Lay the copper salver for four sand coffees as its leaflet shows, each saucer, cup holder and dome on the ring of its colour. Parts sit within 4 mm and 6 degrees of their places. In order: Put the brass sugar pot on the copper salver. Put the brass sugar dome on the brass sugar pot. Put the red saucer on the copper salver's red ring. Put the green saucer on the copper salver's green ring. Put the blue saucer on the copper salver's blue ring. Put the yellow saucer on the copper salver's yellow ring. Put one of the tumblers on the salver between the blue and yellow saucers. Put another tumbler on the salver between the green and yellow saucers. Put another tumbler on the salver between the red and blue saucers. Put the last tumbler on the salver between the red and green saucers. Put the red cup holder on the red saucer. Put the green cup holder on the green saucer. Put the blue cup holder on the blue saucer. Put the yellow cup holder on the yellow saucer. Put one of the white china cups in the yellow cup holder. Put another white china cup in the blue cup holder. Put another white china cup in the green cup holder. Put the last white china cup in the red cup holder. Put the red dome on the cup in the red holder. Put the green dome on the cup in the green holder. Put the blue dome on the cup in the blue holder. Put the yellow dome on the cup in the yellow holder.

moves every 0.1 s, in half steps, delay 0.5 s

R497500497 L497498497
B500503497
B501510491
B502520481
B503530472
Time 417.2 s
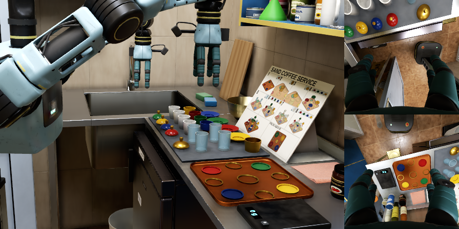C515 R523546519500600500496500600112t519434631i519566631m481566631r481434631e472506464 L474573631500600500504500400112t519566631i519434631m481434631r481566631e405550632

B503539464
B504545457
B505550452
R497498497 B506554449
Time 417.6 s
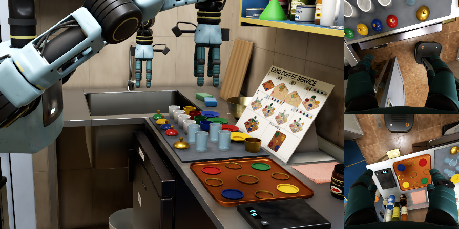C515 R524546519500600500498500600112t519434631i519566631m481566631r481434631e471507467 L478572632500600500502500400112t519566631i519434631m481434631r481566631e409550636

B506556447
B506555448
B506552451
B505547455
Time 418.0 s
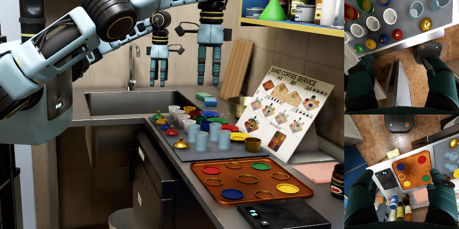C515 R526546523500600500511500599112t519434631i519566631m481566631r481434631e467507477 L494573642500600500489500401112t519566631i519434631m481434631r481566631e426550653

B504541461
B503533468
B502524477
B501514487
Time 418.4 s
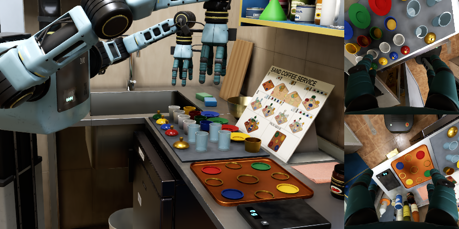C515 R530546527500600500526500597112t519434631i519566631m481566631r481434631e464507490 L517573649499600500474500403112t519566631i519434631m481434631r481566631e451550670

hold
hold
hold
hold
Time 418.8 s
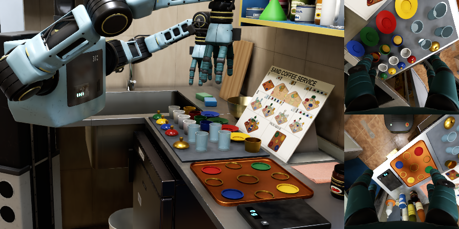C515 R533546529500600500535500594112t519434631i519566631m481566631r481434631e463506497 L531573651499600500465500406112t519566631i519434631m481434631r481566631e468550679

hold
R496500498 L508506494500502500500t500497500i500504500m500504500r500496500
R489498491 L516514479500506500500t500488500i500512500m500512500r500488500
R481498477 L534524456500510500500t500488500i500512500m500512500r500488500
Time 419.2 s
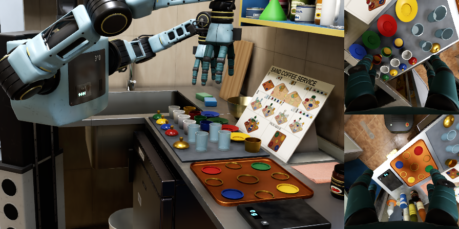C515 R532546528500600500536500593112t519434631i519566631m481566631r481434631e463506498 L532572651500600500464500407112t519566631i519434631m481434631r481566631e469550680

R473498465 L549536440500514500500t500489500i500511500m500511500r500489500
R467498455 L564546427499516498500t500489500i500511500m500511500r500489500
R462500446 L571552419499518498500t500490500i500511500m500511500r500489500
R454498436e458476438 L575556416500520497500t500492501i500514501m500514501r500487501e571458461
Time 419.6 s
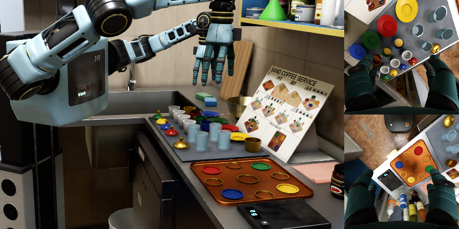C515 R532546528500600500536500593112t519434631i519566631m481566631r481434631e463506498 L533574650499600500463500407107t519561631i519438631m481438631r481562631e470550679

R445498429e450476432 L575556416500522497500t500497500i500503500m500503500r500497500e574442451
R439498421e445480429 L577552417499520496500t500491499i500513499m500513499r500487499e573426441
R435498414e441488427 L575552418499520496500t500478496i500531493m500531493r500469493e574426427
R433498408e438494427 L575554418499520496500t500502499i500497499m500497499r500502499e576432413
